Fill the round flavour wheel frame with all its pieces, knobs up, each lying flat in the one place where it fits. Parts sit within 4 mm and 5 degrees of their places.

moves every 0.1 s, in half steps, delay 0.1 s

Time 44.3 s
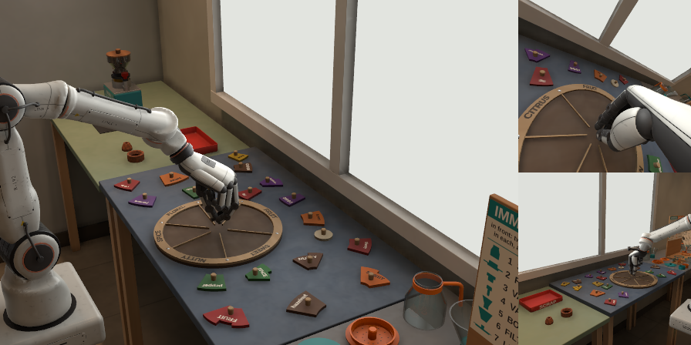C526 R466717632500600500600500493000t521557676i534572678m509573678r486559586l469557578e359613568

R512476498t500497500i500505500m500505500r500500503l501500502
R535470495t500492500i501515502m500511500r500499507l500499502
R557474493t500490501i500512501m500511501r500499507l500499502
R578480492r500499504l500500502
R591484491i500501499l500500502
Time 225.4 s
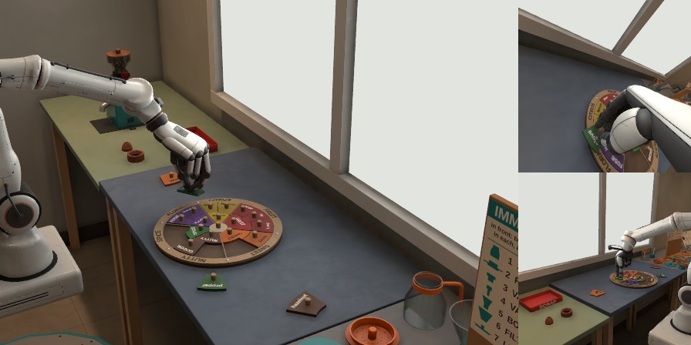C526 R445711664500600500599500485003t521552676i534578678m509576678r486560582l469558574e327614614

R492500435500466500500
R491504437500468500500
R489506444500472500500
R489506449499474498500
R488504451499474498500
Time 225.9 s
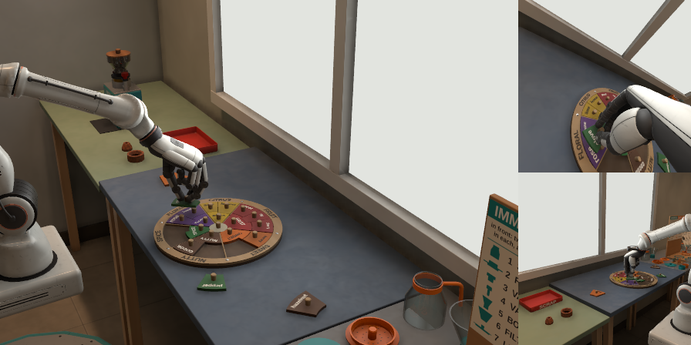C526 R443712648500600500599500514003t521552676i534577678m509576678r486560582l469558574e315616614

R488506451500474500500
R488506453500476500500
R488506453500476500500
R487512454498474501500
R488522457498476501500
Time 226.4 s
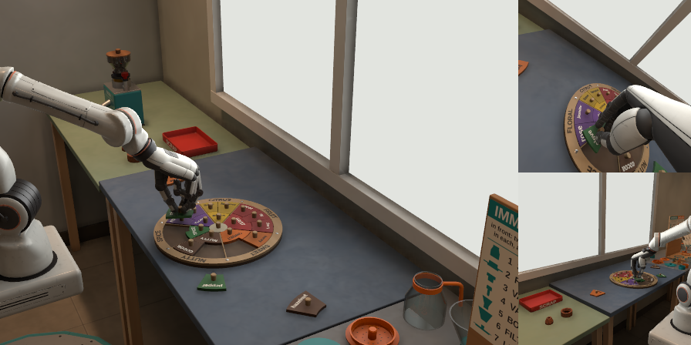C526 R440714635500600500593500537003t521552676i534577678m509576678r486560582l469558574e312616620

R491526471500484500500
R497524486500492500500
R498514494
R499504498
hold
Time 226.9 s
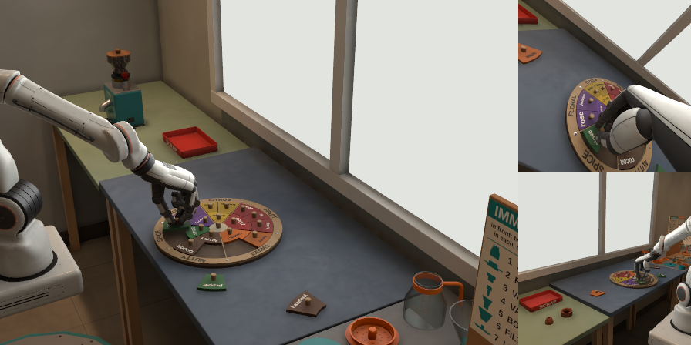C526 R438719631500600500590500544003t521552676i534577678m509576678r486560582l469558574e315616621

hold
hold
hold
R500500500
R501500502
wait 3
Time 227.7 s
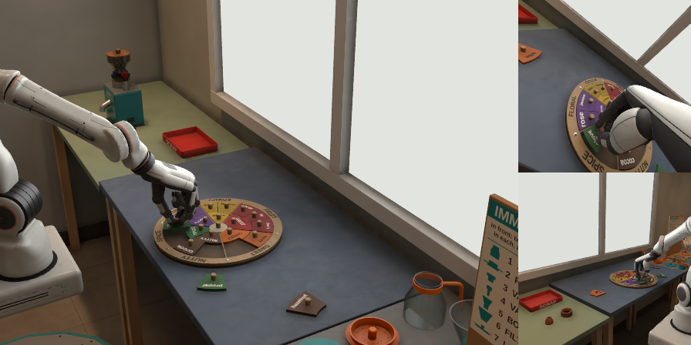C526 R438719631500600500590500544003t521552676i534577678m509576678r486560582l469558574e315616621

R499502498
R499504496503500501500
R499506498
R500508500
R500510500
R500510500500502500500
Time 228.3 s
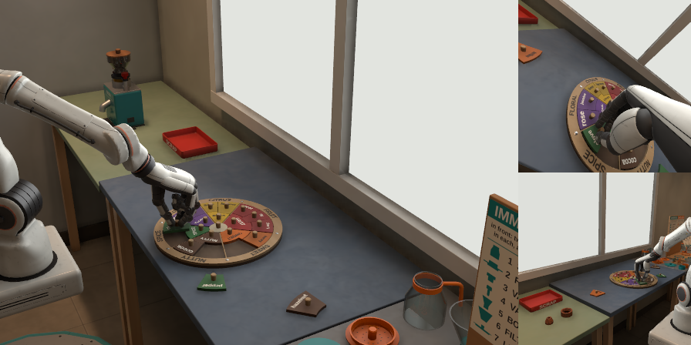C526 R438721631500600501590500544003t521552676i534577678m509576678r486560582l469558574e317615621

R500508500
R498504501500502500500
R498502501
hold
hold
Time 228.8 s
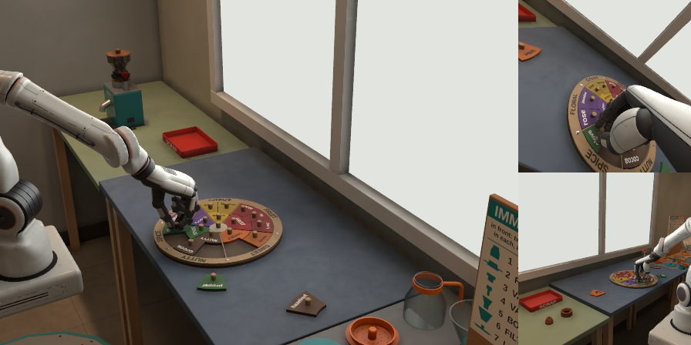C526 R438722631500600501590500543004t521552676i534577679m509576678r486560582l469558574e317615621

Rt500503499i500498499m500499499
R500502500t500501500i500500501m500499500
Rt500499500i500501500m500501500
Rt500498500i500502500m500502500
R500500500t500498500i500503500m500503500
R500496500t500497500i500504500m500503500
R501484504t500494500i500509500m500509500r500498503l501498503
R502472510500502500500t500497500i500506500m500507500r501496505l500498505
R503462529500504500500t501500500i500503500m500504500r500498509
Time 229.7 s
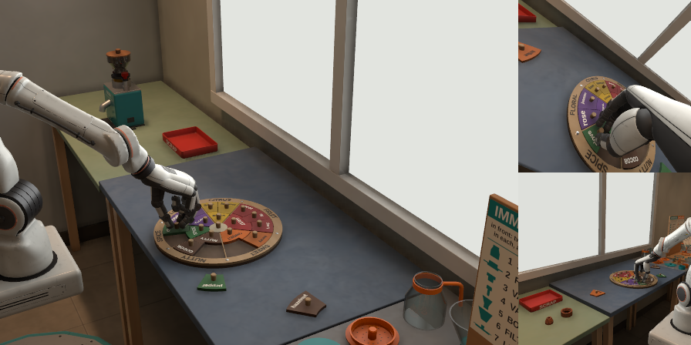C526 R438720631500600501590500543017t521546676i534585678m509584678r486558584l469557576e315616621

R507458551500508500500t500501500
R509468574500510500500r500501505l501500502
R509482591500512500500r500500503l501500502
R507488598500514500500r500500502l501500502
R505486599500514500500l500500502
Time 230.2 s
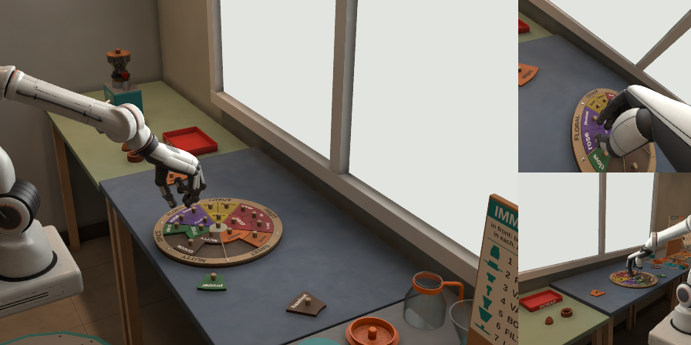C526 R440712649500600500594500535018t521547676i534586678m509586678r486557593l470556581e315616615

R499486599502512499500l500500503
R494488601502514499500
R487494601502514499500l501500502
R482498605502514499500l501499501
R477504603502514499500
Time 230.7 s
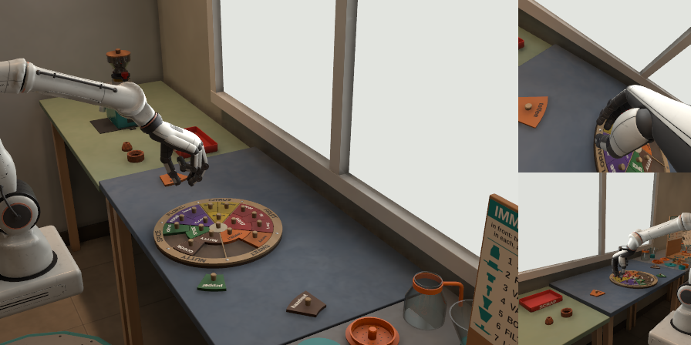C526 R439710677500600499597500522018t521547676i534586678m509586678r486557593l470556584e325614613

R471508603502516499500
R463514600503516501500
R455516596503516501500
R453516584503516501500
R456516570503514501500
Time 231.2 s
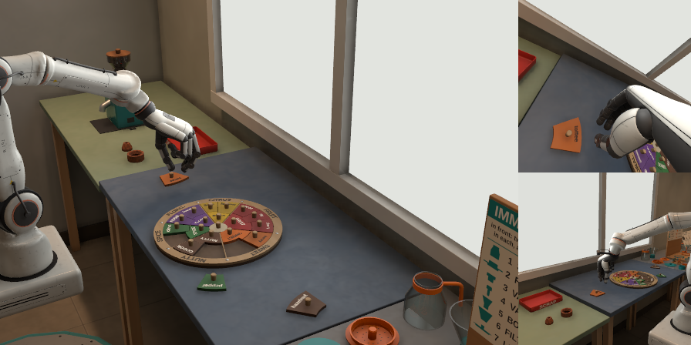C526 R429713705501600499600500507018t521547676i534586678m509586678r486557594l470555584e337613622

R469518548503508501500
R483522524501504502500
R492518507
hold
hold
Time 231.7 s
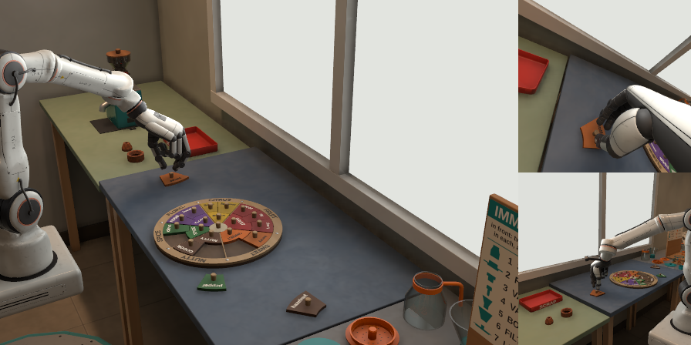C526 R423718714500600499600500501018t521547676i534586678m509586678r486557594l470555584e340614627

hold
hold
hold
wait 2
R499508498
R499518498
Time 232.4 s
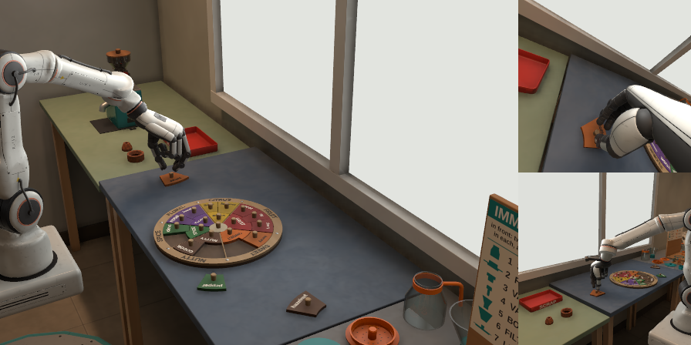C526 R423718714500600500600500501018t521547676i534586678m509586678r486557594l470555584e340614627

R499522498
R500520500t500502500i500496500m500497500
R499516498t500504500i500494500m500495500
R499512498i500494500m500495500
R501506497t500504501i500494500m500495500
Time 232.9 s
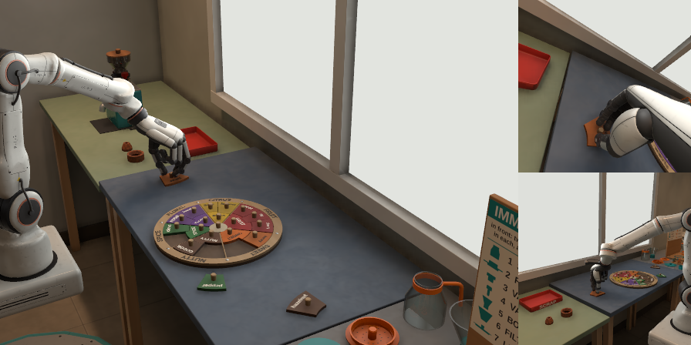C526 R423723714500600500600500501011t521550676i534581678m509582678r486557594l470555584e341614629

Rt500504501i500494500m500495500
Rt500505500i500494500m500494500
Rt500503499i499497499m500499499
Rt501507497i499497498m500498498r500501498l500501498
Rt501508497i499497498r500500496l501500496
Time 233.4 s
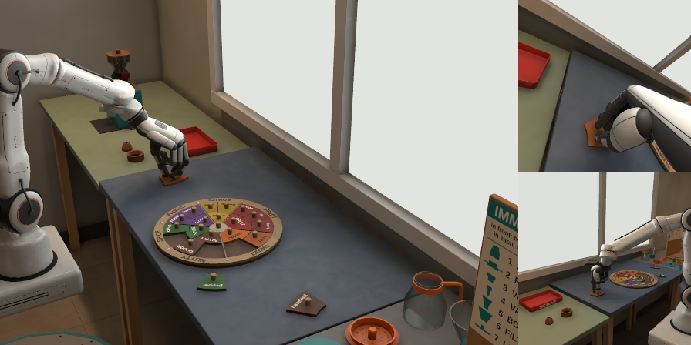C526 R423724714500600500600500501004t521552677i534576679m509578678r486557593l470555584e341614629

R499496498m500497499r500500496l501501496
R499484498r500500496l501501496
R502470495r500500496l501501497
R511454479r500501496l500501497
R521446460500502500500r500501496l500501497
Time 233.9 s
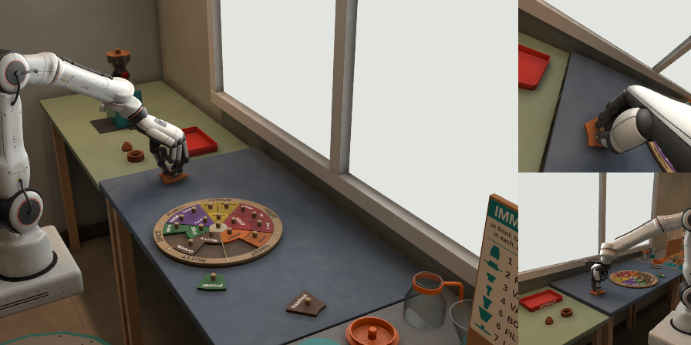C526 R424720713500600500600500501003t521553677i534577678m509578678r486557587l470557578e339614626

R533460434500504500500
R544478413500506500500r499501497l500501498
R550486402500506500500
R552486401500506500500
R551486403m499497498r500502499l500500499
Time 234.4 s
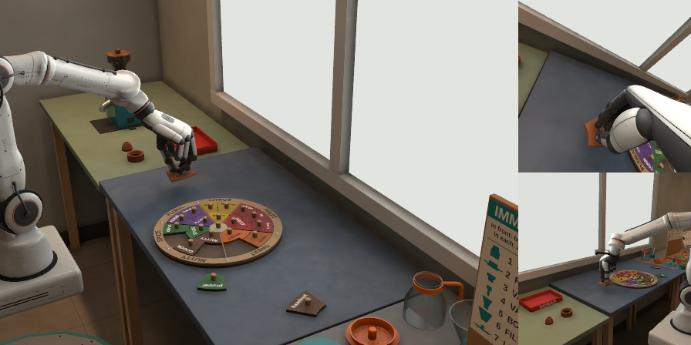C526 R434712693499600501600501497003t521553677i534577678m509578678r486558582l469559575e333614617

R550486402499504498500
R550488402499506496500
R551490403497506497500
R551492403497506499500
R551496403497506499500
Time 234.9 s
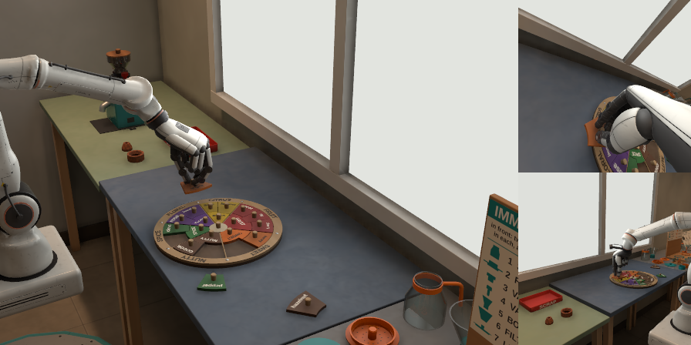C526 R448709666499600501600501493002t521553676i534577678m508577677r486560582l469558574e328614616

R551502403497506499500
R551506403497506499500
R551510403499506498500
R552512405499506496500
R551512403497506497500
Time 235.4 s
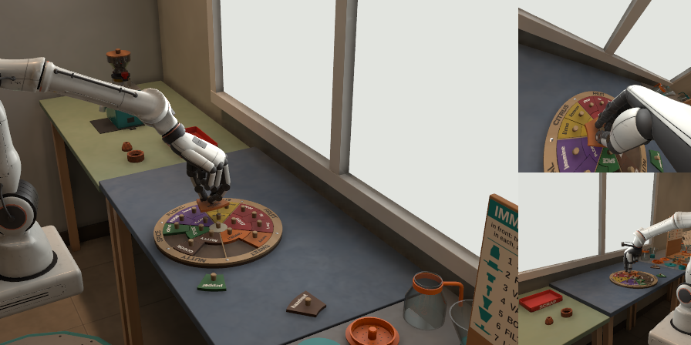C526 R462710640499600501599501488002t521553676i534577678m508577677r486560582l469558574e334613619

R550512402497506499500
R552510405497506499500
R551510408497506499500
R543516422
R533522436499504496500
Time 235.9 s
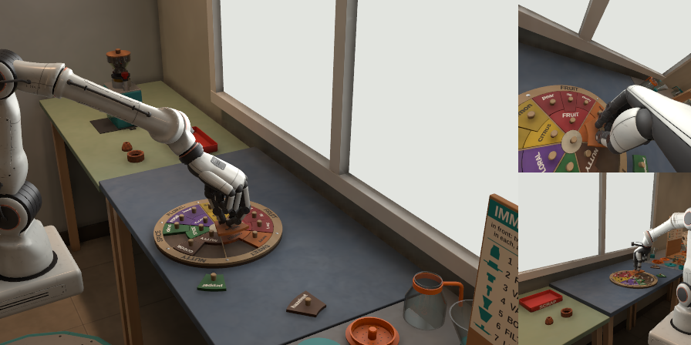C526 R476713614499600501599501483002t521553676i534577678m508577677r486560582l469558574e347614619

R520524462
R509522484
R503514497
hold
R498500501
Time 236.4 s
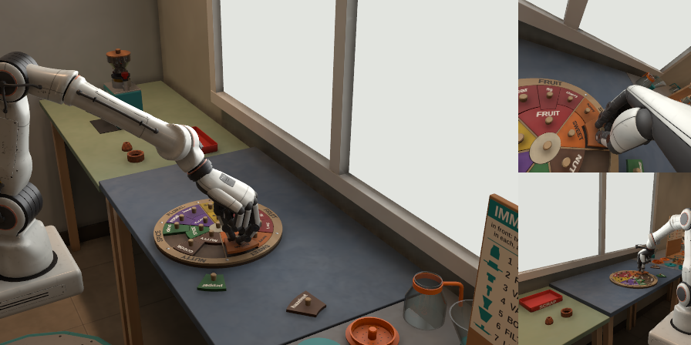C526 R480719607500600500598500482002t521553676i534577678m508577677r486560582l469558574e351615618

hold
hold
hold
R499498503
R497498503
hold
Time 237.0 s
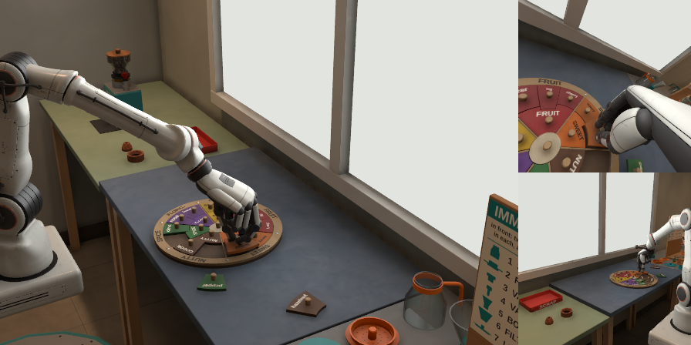C526 R480719607500600500598500482002t521553676i534577678m508577677r486560582l469558574e351615618

hold
hold
R497502499503498501500
R497504499504498500500
R497506499
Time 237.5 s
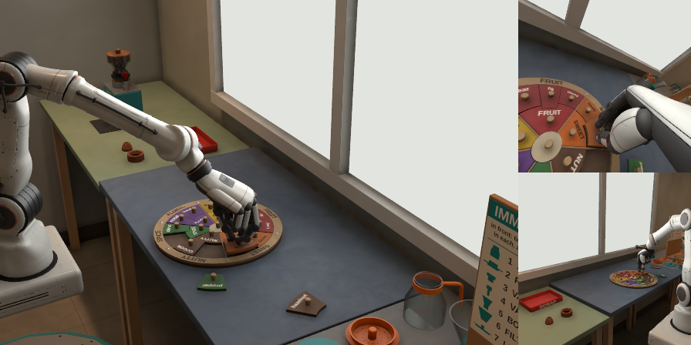C526 R480719607500600502599500483002t521553676i534577678m508577677r486560582l469558574e351615618

R498508501
R498510501
R498508501
R500506500
R500504500
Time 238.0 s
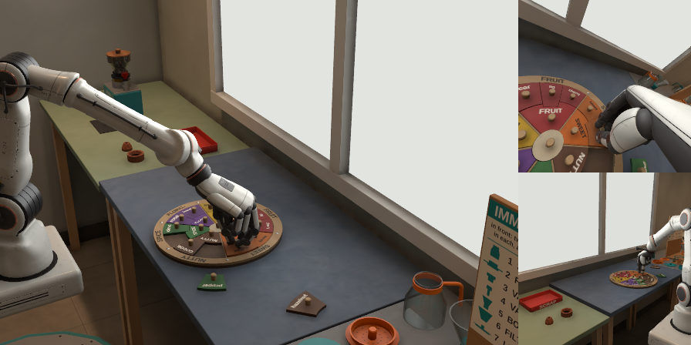C526 R480722607500600502598500483002t521553676i534577678m508577677r486560582l469558574e352615617

hold
hold
R498502501500498500500
Rt501503499i499499499m500501500r500499502l501499502
R497502499500500500500t500498500i500505500m501505501r500498506l500499502
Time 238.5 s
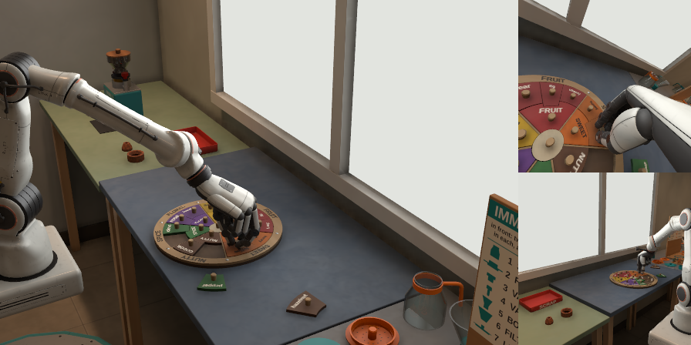C526 R480722607500600502599500484003t521553676i534577678m508578677r486560582l469558574e352615617

Rt500494500i500509500m501508500r500496507l500498505
R500500500m500507500r500498509
R500496500t500494500i499506500r500500506
R499484498i499504500r500500503l501500502
R502472495500502500500i500501500r500500502l501500502
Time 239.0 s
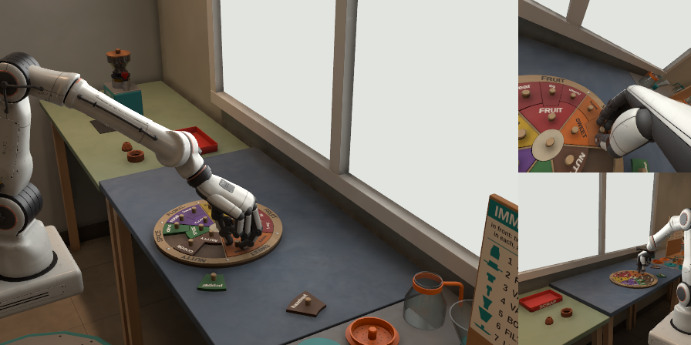C526 R480721607500600502599500483019t521546676i533587678m509586678r486557593l469556580e352615617

R512460481500510500500t500501500i500499500r500500501l501500502
R525458465500518500500l500500502
R538468447498524501500i500499500l500500503
R546482435498530501500
R550486429498534501500
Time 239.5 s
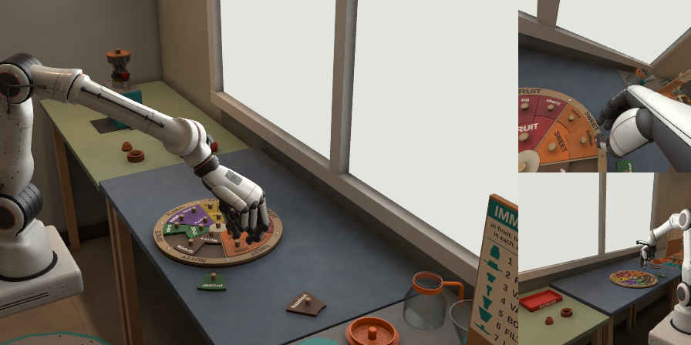C526 R488713596500600502594501466018t521547676i534586678m509586678r486557594l469556584e357616616

R551486427497534499500l501499501
R553488426497534499500
R552492429497534499500
R553496426497536499500
R552502429497534499500
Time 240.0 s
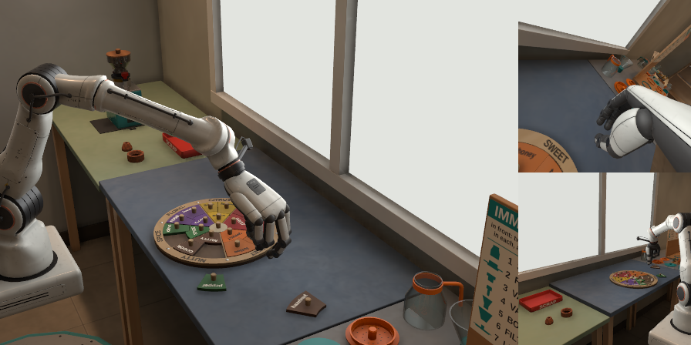C526 R502711576500600502578501437017t521547676i534586678m509586678r486557594l470555585e373622612

R552506429497534499500
R552510429497534499500
R551510427497534499500
R550512429496534500500
R544514441496530500500
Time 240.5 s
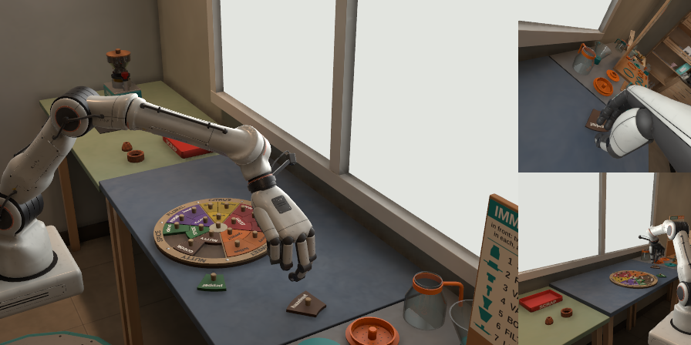C526 R516713557500600501554501416017t521547676i534586678m509586678r486557594l470555585e393637605

R535516452497524499500
R523518470497514499500
R510518486497506499500
R501510497
hold
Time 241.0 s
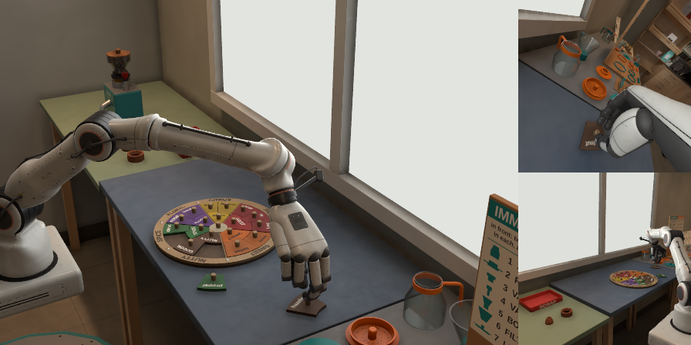C526 R522718549500600500543500410017t521547676i534586678m509586678r486557594l470555585e402646603

R498496501500500500500
hold
hold
R498508501
R498516501
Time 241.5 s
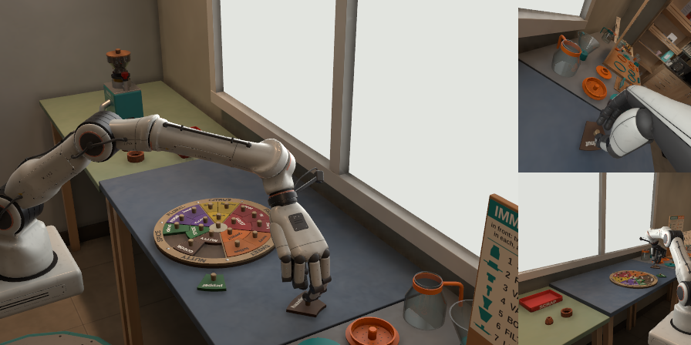C526 R522719549500600500543500410017t521547676i534586678m509586678r486557594l470555585e402647602

R498522501
R496520501t500501500i500497500m500498500
R496516501t500504500i500495500m500496500
R498510501i500495500m500496500
Rt500503500i500495500m500496500
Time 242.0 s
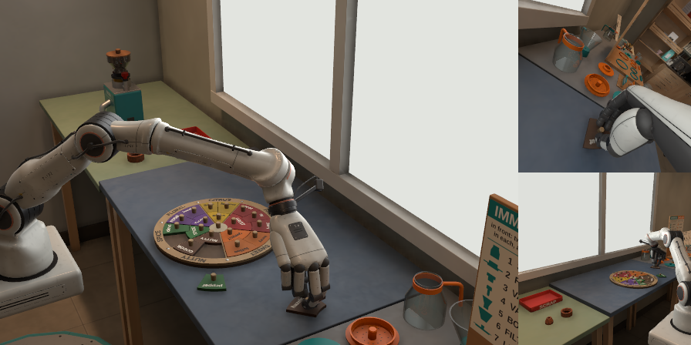C526 R522724549500600500543500410010t521550676i534581678m509583678r486557594l470555585e403647602

Rt500503500i500495500m500496500
Rt500503500i500494500m500496500
Rt500501500i500496499m500495500
Ri499498499m500500499
Rt501506498i499498499m500499499r500501497l500501497
